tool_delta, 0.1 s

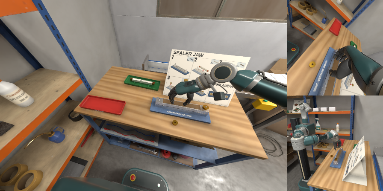R 180 397 303, 0 100 -1, -95 1 30, 44, tips 15 17 124, 21 76 125, 4 77 125, -13 77 121, -27 79 109. Base. Camera 520, 0 75 66, 100 0 0

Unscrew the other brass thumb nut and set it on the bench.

R465507500500499545499t500500500i500500500m500500500r500500500l500500500 B500500500
